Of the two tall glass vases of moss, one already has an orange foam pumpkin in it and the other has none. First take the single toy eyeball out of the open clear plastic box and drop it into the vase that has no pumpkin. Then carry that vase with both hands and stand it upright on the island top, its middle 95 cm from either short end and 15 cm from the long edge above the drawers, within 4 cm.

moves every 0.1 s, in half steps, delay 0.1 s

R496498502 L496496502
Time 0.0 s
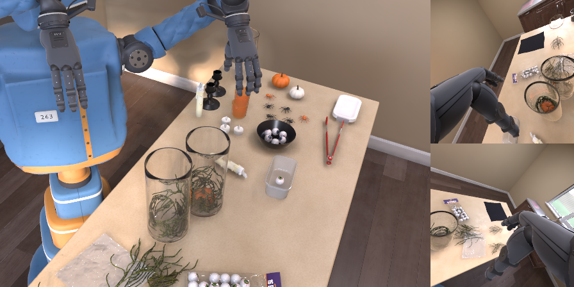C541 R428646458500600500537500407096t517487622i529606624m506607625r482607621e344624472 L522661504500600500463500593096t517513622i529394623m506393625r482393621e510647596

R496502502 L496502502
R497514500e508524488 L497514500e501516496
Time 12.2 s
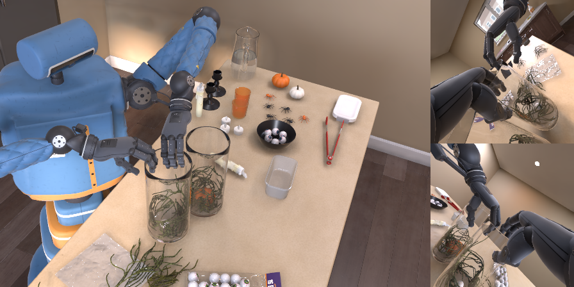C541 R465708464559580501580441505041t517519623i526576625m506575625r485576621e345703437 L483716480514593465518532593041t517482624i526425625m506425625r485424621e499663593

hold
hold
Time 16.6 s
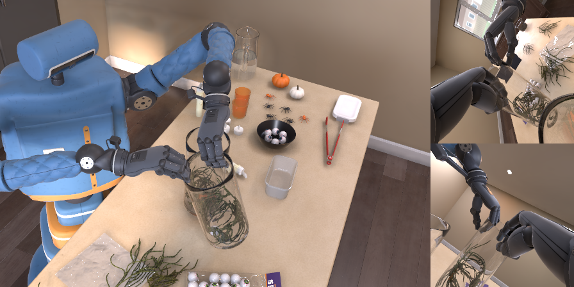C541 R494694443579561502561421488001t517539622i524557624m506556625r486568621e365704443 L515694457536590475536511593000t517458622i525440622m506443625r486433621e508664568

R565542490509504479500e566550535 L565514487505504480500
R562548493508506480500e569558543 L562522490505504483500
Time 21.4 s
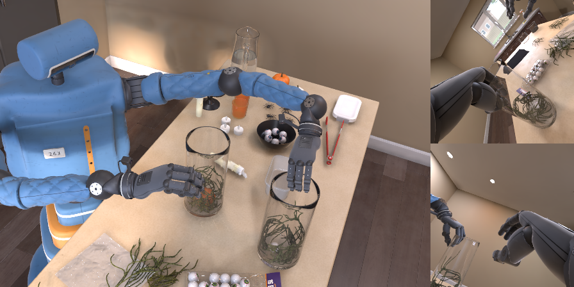C541 R499695434590543502543412479036t517521623i526573624m506573625r485574621e372717446 L569716463507593464535531588001t517458623i525438623m506443625r486433620e523693552

hold
hold
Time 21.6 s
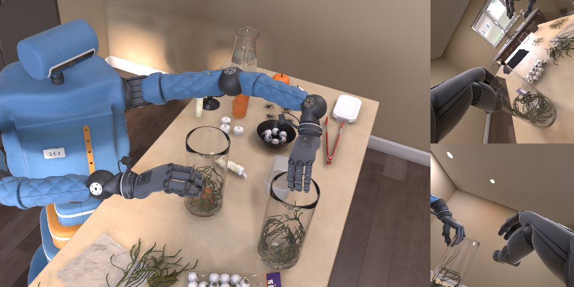C541 R499695434590543502543412479036t517521623i526573624m506573625r485574621e372717446 L569716463507593464535531588001t517458623i525438623m506443625r486433620e523693552

L499492501t502482492i500502500m500512494r500503499
L499482501t501494498i500501500m500504498r500501500
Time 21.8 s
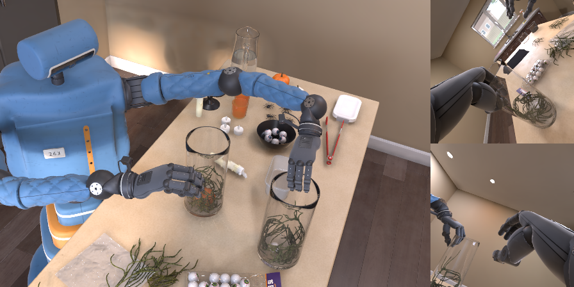C541 R499695434590543502543412479036t517521623i526573624m506573625r485574621e372717446 L569716463507593464535531588001t517458623i525438623m506443625r486433620e523693552

L496470502497500500500t500501500i500499500m500499500r500499500
L493456502r500498500
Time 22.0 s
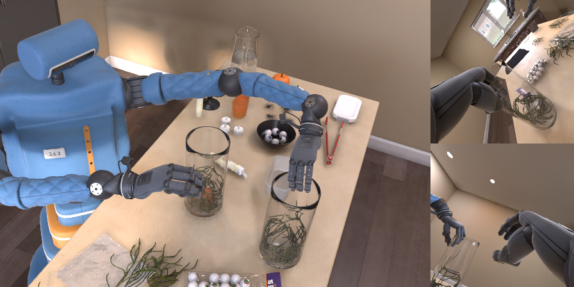C541 R499695434590543502543412479036t517521623i526573624m506573625r485574621e372718446 L570715463507593465535531588003t517460623i525437623m506443625r486433621e523692551

L490446505t500500499i500497500m500498500r500497500
L492446503t500501499i500497500m500497500r500497500
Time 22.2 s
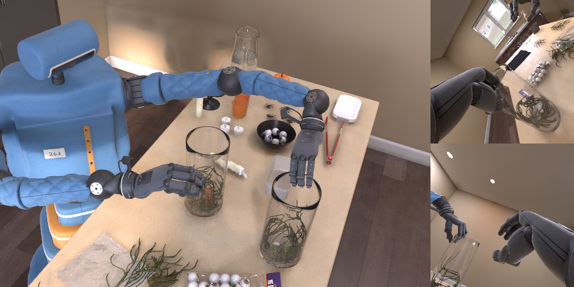C541 R499695434590543502543412479036t517521623i526573624m506573625r485574621e372717446 L570710463507593463535532588006t517461624i525437623m506442625r486432621e522691550

L490442502t500506500i501493501m500493500r500494500
L485436505t500517500i501487501m500488500r499489500e485484464
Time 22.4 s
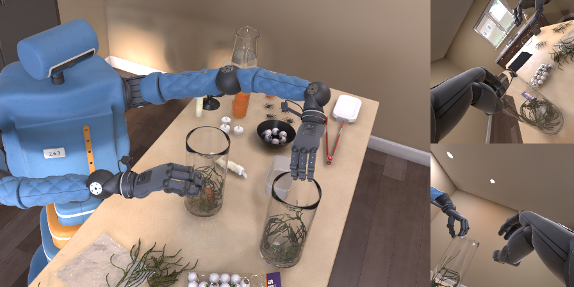C541 R499695434590543502543412479036t517521623i526573624m506573625r485574621e372718446 L569704463507593463535533588008t517462623i525435623m506440625r485430621e521689547

L475430515t500524500i502482501m500488500r499485500e490482488
L465432525t500518500m500487500
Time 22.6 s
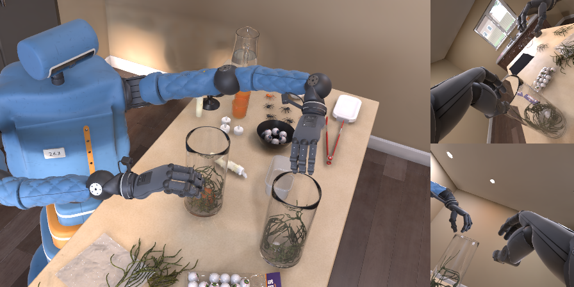C541 R499695433590543502543412479036t517521623i526573624m506573625r485574621e372717446 L568697464507593463535533588025t517471623i526427624m506432625r485423621e519686544

L453444533t500509500i501493500m500492500r500495500
L444464536i500499500r500501500
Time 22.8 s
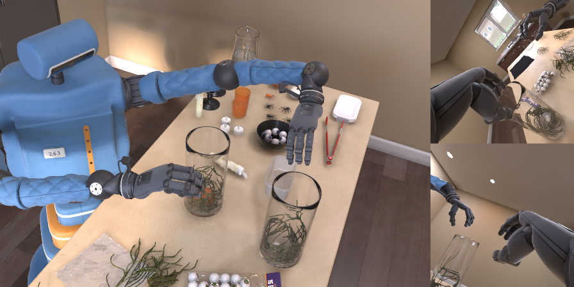C541 R499695434590543502543412479036t517521623i526573624m506573625r485574621e372717446 L564690466507593463535533588046t517484623i527417625m506425625r484415621e519684547

L450480533i500503500r500503500
L461490524t500499500i500504500r500504500
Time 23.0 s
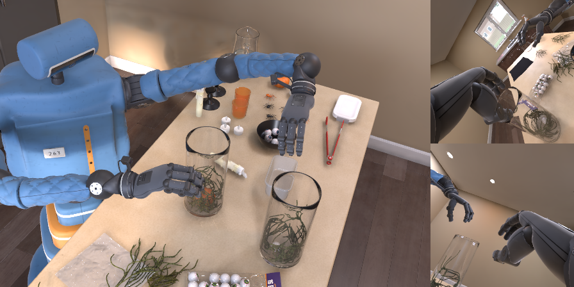C541 R499695434590543502543412479036t517521623i526573624m506573625r485574621e372717446 L558687470507593463535532588049t517485623i527417625m506423625r484416621e520683556

L474496514i500505500r500504500
Lr500504500
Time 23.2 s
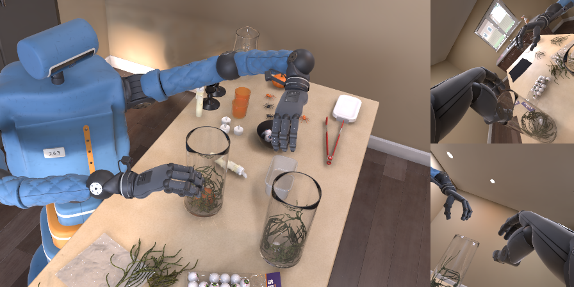C541 R499695434590543502543412479036t517521623i526573624m506573625r485574621e372717446 L555686472507593463535532588047t517484623i527419625m506422625r484419621e521684562

L494496503
Li500501500
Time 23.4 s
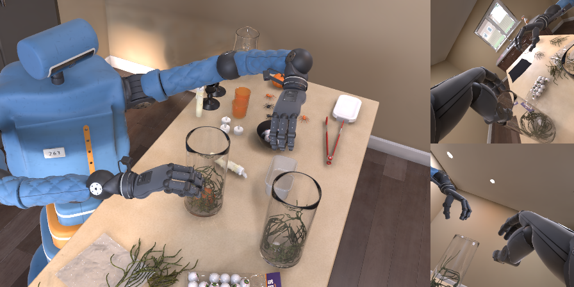C541 R499695434590543502543412479036t517521623i526573624m506573625r485574621e372717446 L554686473507593463535532588045t517484623i526422625m506422625r485421621e521685563

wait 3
L494496503
hold
hold
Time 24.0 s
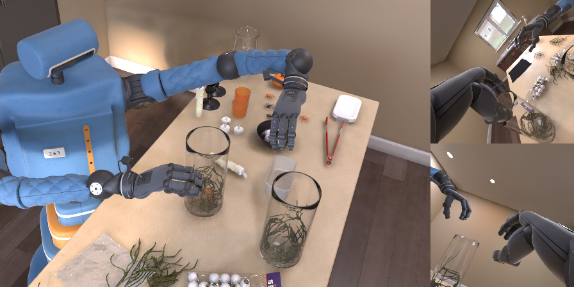C541 R499695434590543502543412479036t517521623i526573624m506573625r485574621e372717446 L554686473507593463535532588045t517484623i526422625m506422625r485422621e521685563

hold
hold
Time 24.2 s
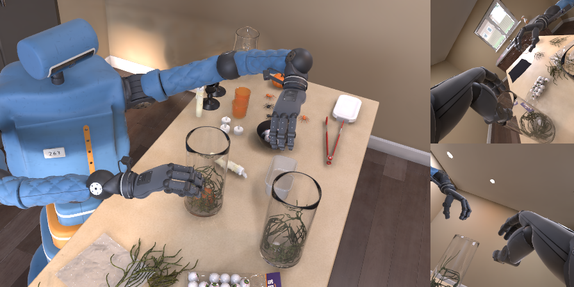C541 R499695434590543502543412479036t517521623i526573624m506573625r485574621e372717446 L554686473507593463535532588045t517484623i526422625m506422625r485422621e521685563

hold
hold
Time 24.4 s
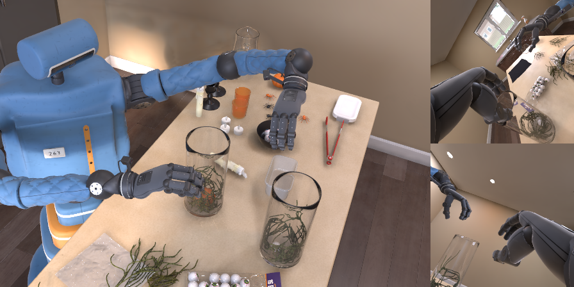C541 R499695434590543502543412479036t517521623i526573624m506573625r485574621e372717446 L554686473507593463535532588045t517484623i526422625m506422625r485422621e521685563

hold
hold
